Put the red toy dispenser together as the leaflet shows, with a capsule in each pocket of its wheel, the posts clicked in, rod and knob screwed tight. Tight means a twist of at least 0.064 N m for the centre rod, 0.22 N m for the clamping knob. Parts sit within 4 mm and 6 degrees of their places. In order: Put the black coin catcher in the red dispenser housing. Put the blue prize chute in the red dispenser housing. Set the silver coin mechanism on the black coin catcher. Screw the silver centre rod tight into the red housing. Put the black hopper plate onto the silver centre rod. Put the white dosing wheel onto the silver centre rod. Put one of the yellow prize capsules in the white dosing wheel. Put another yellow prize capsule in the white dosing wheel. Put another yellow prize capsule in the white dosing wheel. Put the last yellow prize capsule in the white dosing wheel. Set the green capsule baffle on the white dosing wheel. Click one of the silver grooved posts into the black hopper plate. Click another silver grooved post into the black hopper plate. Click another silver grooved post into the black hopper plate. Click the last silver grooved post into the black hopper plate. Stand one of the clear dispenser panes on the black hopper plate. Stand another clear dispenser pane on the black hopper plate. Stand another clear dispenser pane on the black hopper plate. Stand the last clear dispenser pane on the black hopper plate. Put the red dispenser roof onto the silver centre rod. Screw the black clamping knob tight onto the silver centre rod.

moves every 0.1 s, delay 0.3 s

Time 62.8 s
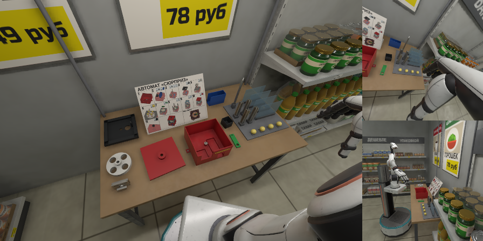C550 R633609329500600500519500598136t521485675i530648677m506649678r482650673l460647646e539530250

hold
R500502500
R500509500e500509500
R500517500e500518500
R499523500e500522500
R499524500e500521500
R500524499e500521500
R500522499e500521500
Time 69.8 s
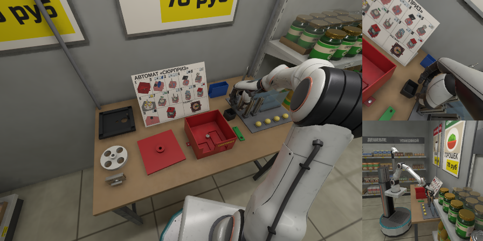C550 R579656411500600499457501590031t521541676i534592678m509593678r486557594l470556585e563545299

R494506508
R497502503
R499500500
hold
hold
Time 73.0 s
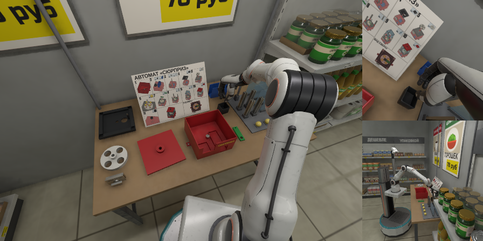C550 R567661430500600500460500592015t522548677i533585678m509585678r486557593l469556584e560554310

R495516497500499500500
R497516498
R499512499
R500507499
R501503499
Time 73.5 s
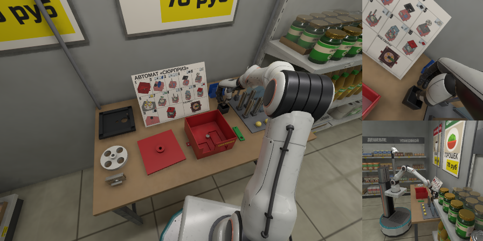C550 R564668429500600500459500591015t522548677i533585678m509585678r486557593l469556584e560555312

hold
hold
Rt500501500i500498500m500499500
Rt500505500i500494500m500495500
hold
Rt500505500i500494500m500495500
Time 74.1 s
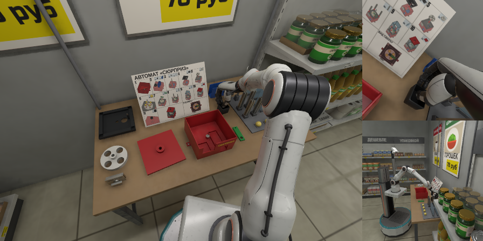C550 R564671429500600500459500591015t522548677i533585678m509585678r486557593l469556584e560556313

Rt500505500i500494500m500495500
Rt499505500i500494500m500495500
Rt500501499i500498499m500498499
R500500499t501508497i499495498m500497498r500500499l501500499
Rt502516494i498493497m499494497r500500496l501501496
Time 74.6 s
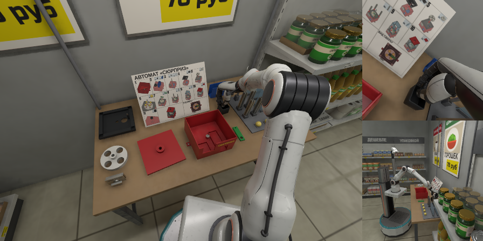C550 R564671429500600500459500591001t522555677i534576679m509577678r486557593l469556584e560556313

Rt502521492i497490496m499492496
Rt502520493r500500496l501501496
Rr500500496l501501497
Rr500501496l501501497
Rr500501496l500501497
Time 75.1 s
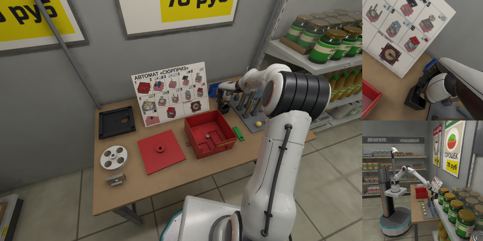C550 R564671429500600500459500591000t521556676i533575678m508576677r486557590l470557580e560556313

hold
Rr499501496l500501497
R500496499
R500492499r500501497l500501497
R500484499r500502498
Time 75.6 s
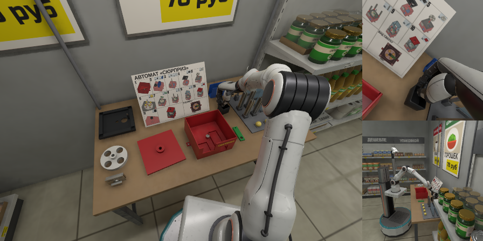C550 R564671429500600500459500591000t521557676i533575678m508576677r486558584l470558576e560556313

R501476498
R502464494
R503454490r499502499
R504446486500500500500
R505444483
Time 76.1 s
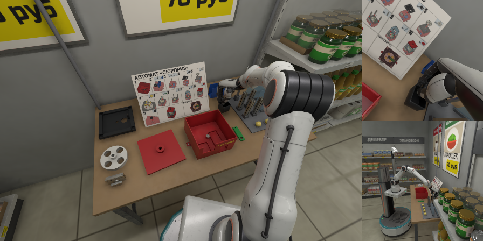C550 R564663428500600500459500591000t521557676i533575678m508576677r486560580l469559572e559552308

R506444481
R506447481
R505458485
R504472490
R502487494
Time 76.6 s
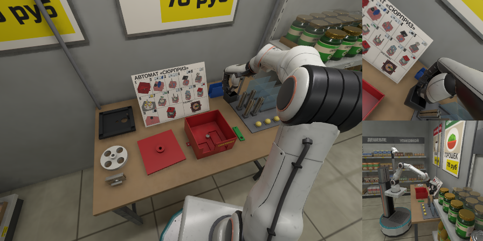C550 R567634421500600502459499591000t521557676i533575678m508576677r485561579l469559572e557541294

R501495497
hold
hold
B501499500
B503493500
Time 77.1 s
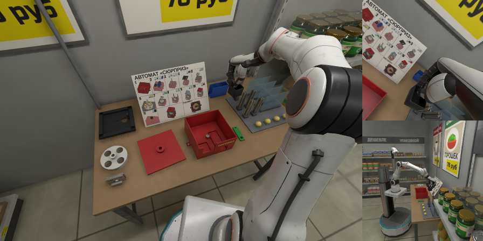C550 R568624417500600501459499591000t521557676i533575678m508576677r485561579l469559572e556540291

B507483500
B511472500
B516462500
B519454500
B522448500
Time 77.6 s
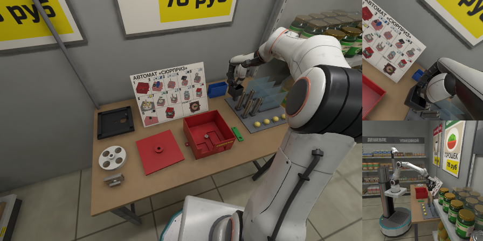C550 R568624417501600500459500591000t521557676i533575678m508576677r485561579l469559572e559540292

B524443500
R501498499 B525441500
B525440500
B524442500
B522446500
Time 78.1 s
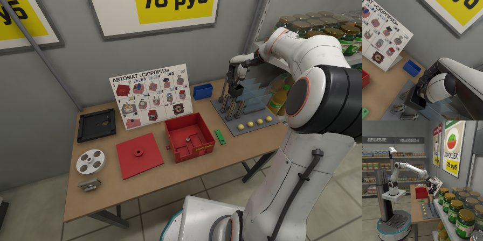C550 R568624417500600500459500591000t521557676i533575678m508576677r485561579l469559572e560540292

B520451499
B517458499
B513468500
B509479500
B505489500
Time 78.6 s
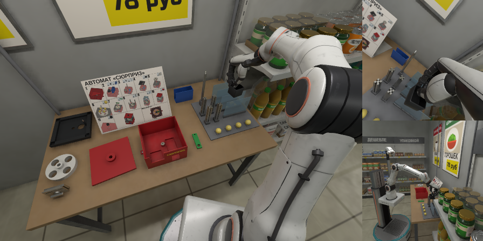C550 R568624417500600500459500591000t521557676i533575678m508576677r485561579l469559572e556540291

hold
hold
hold
hold
R500498499
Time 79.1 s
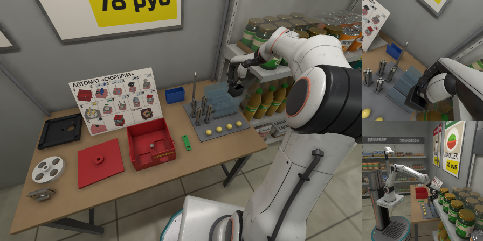C550 R568624417500600500459500591000t521557676i533575678m508576677r485561579l469559572e556540291

R496493496
R489487492
R477480484499501501500
R466477477
R457482472499501501500
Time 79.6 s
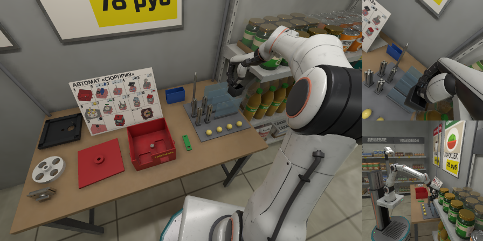C550 R566621415500600500459500591000t521557676i533575678m508576677r485561579l469559572e555539289

R452490469498501501500
R450497468
R450502468498500501500
R451506468498500502500
R451510468498501502500
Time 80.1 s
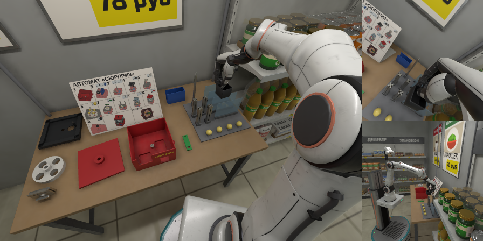C550 R540614399499600499462501592000t521557676i533575678m508576677r485561579l469559572e547532272

R452513468498501501500
R452515468498501501500
R453517469498500502500
R454519470498500502500
R455522471498501502500
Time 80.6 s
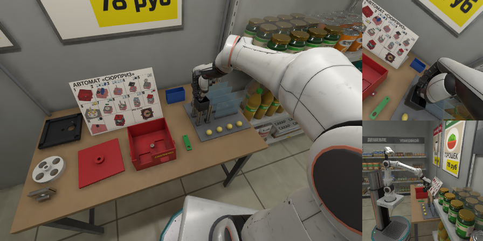C550 R515620383497600496463502593000t521557676i533575678m508576677r485561579l469559572e544530257

R455524470498501502500
R456525471
R457527471499501502500
R457530471498501502500
R458531472498501502500
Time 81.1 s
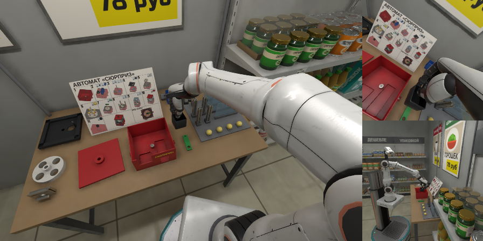C550 R490633367495600494464504593000t521557676i533575678m508576677r485561579l469559572e544530252

R459532474
R460533475499501503500
R463535476498501503500
R467534478
R476526483499501502500
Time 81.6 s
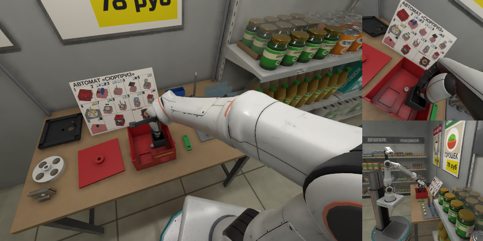C550 R466650352493599492466506594000t521557676i533575678m508576677r485561579l469559572e540530258

R486516490
R495508496
R500502499
R501499500
hold
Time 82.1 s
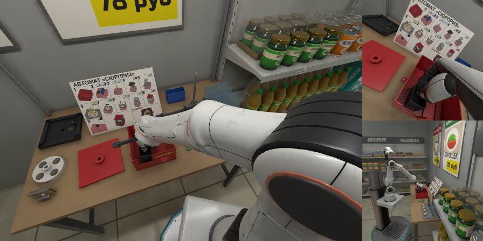C550 R454663344491599490467507594000t521557676i533575678m508576677r485561579l469559572e533531265

hold
hold
hold
R501499501
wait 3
R501500500
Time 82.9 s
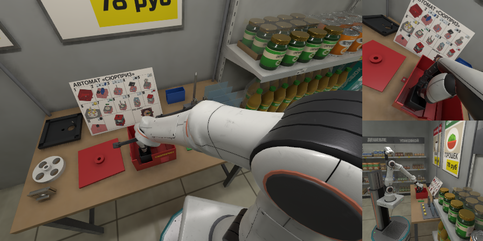C550 R454663345491599490467507594000t521557676i533575678m508576677r485561579l469559572e532532265

R499502499499502500500
R498504499498503499500
R499504500
R500503500499501500500
R501503500
R501503501
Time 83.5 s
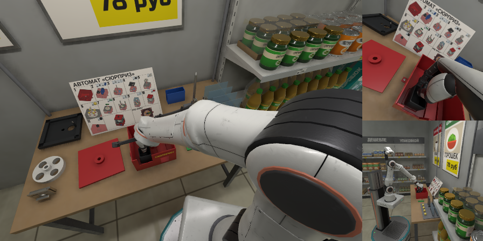C550 R454664345491599488470509595000t521557676i533575678m508576677r485561579l469559572e531532266

R502501502
R503500503501500499500
R502500501503500499500
R500501498504501498500
R500502495506501496500
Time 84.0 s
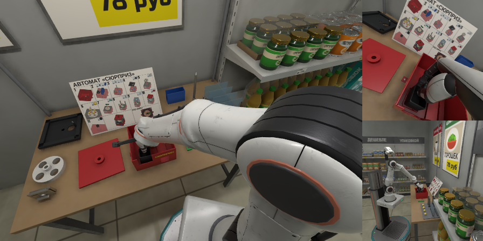C550 R454666345491599488470509595000t521557676i533575678m508576677r485561579l469559572e530532267

R499502495508500496500
R498502495508500496500
R498502496506500497500
R499503497504500499500
R500503498
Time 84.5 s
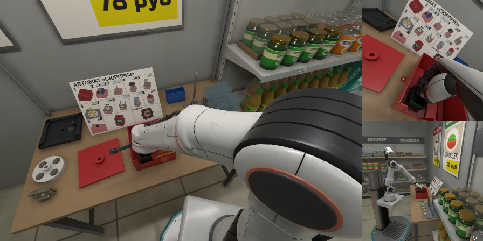C550 R454667345496600498471501596000t521557676i533575678m508576677r485561579l469559572e528532266

hold
hold
R501499500500500500500
Rt502518494i498490496m500492496
hold
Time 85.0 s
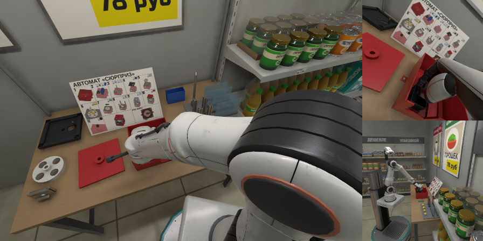C550 R453668344498600504471496596000t521557676i533575678m509576677r485561579l469559572e527533266

hold
R500500499t502515495i498491497m499493497
R500501499t501506498i499496499m499497499
Rt500499500i500501500m500501500
Rt500499500
Rt500499500i500502500m500502500
Rt500498500i500502500m500502500r501500500l499500500
Rt500496500i500505500m500505500r501500501l499500501
Rt500495500i500506500m500505500r500500504l500499502
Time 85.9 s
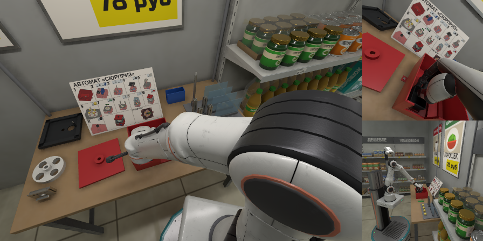C550 R453668344498600503471496596001t521554677i534576678m509577678r485561579l469559572e527533266

Rt500497500i500505500r500496508l501497507
R501498500r499498505l503496506
R501494500r500496506l502498507
R501487501r500498505l500501504
R503478505r500498504l500501504
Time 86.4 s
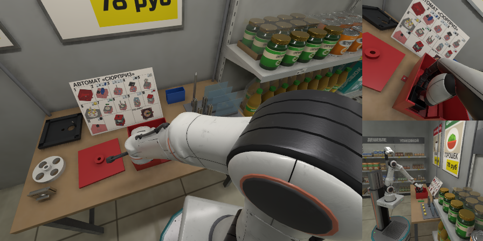C550 R453668344498600503471496596012t521549676i534583678m509583678r486559586l468557577e527533266

R505471514t500499500i500501500m500501500r500500503
R510468527499499499500r500501502
R514468539r500501502l501499501
R517470548
R519474552500499500500
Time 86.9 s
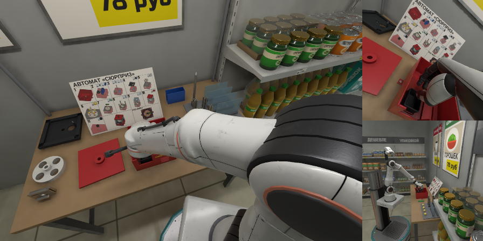C550 R454658348498600504471496596014t521549677i534584678m509584678r486556592l469556584e533531263

R519478553
R520481555500499500500
R520484555
R520488555
R520491556501499499500
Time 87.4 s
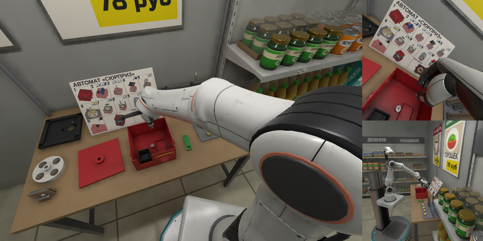C550 R463644376499600502470498595015t521548677i534584678m509584678r486557594l470555585e532533271

R521493558
R521497557
R520500555501500500500
R520504556
R520507556501499500500
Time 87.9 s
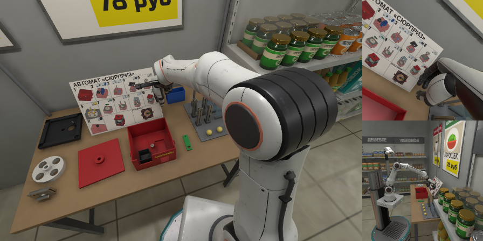C550 R474639407500600500468500595015t521548677i534584678m509584678r486557594l470555585e529540290

R520511555
R519514553
R518518550502500500500
R515519544
R511516531502500500500
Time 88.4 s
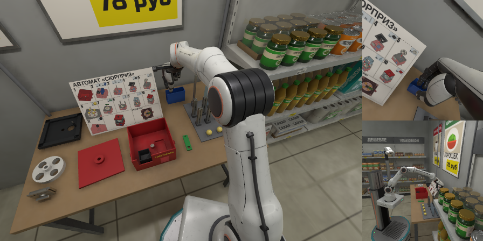C550 R485643438500600499467501594015t521548677i534584678m509584678r486557594l470555585e528557314

R506510517
R502504507502500500500
hold
hold
hold
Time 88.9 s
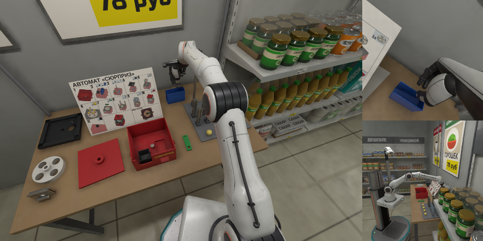C550 R491651456500600499466501594015t521548677i534584678m509584678r486557594l470555585e529572326

hold
hold
R500498498
hold
hold
hold
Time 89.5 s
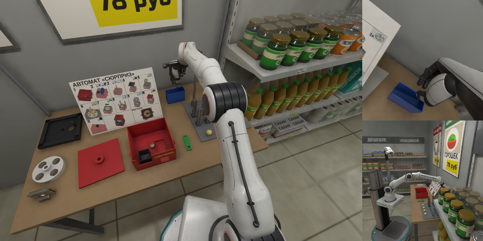C550 R491651456500600500466500594015t521548677i534584678m509584678r486557594l470555585e529571326

R499503497
R498506495
R497510494500501500500
R497513494
R499516496
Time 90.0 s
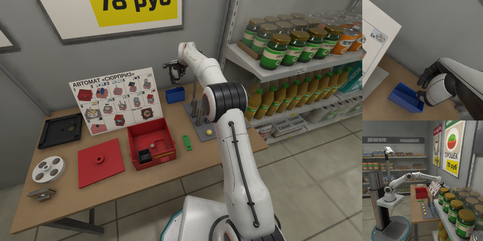C550 R490652455500600500466500594015t521548677i534584678m509584678r486557594l470555585e528571325

R501515498
R501511499
R501506499
hold
R501499499
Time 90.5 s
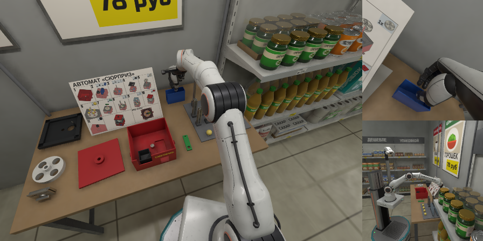C550 R489660454500600500467500594015t521548677i534584678m509584678r486557594l470555585e528572326

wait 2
Rt500505500i500494500m500496500
hold
Rt500505500i500494499m500495500
Rt500504500i500494499m500495500
Rt500504500i500495500m500495500
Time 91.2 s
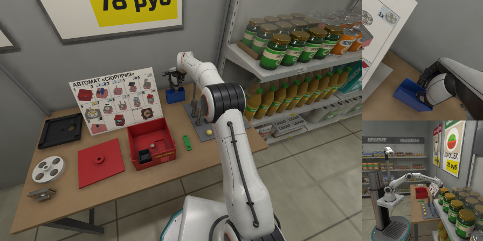C550 R489661454500600500467500594009t521551677i534581679m509582678r486557594l470555585e528572326

Rt500502500i500501500m500495500
Rt500504498i499499499m500499499
Rt501512495i498495497m500497497r500501496l500501497
Rt502519493i498491497m499493496r500500496l501500496
Rt502519494i498491497m499492496r500500496l501501496
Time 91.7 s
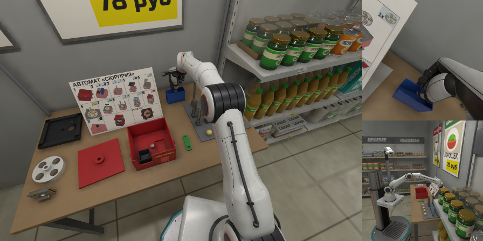C550 R489661454500600500467500594001t521555677i534577678m509576678r486557594l470555585e528572326

Rt502518494r500500496l501501496
Rr500500496
Rr500501496l500501497
Rr500501496l500501497
hold
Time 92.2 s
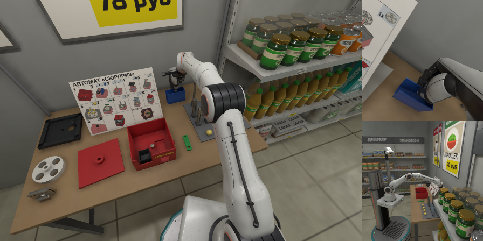C550 R489661454500600500467500594000t521557676i533576678m509576677r486557587l470557579e528572326

Rr499501496l500501497
hold
R501498499
Rr500502498l500501498
hold
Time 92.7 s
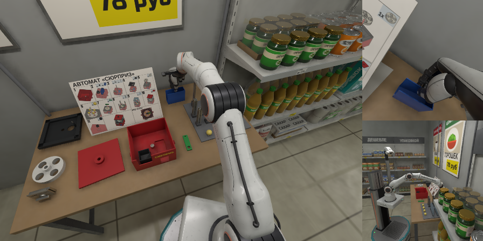C550 R489661454500600500467500594000t521557676i533576678m509576677r486558582l469559574e528572326

hold
R501494499
R501489499
R501478498
R500467498
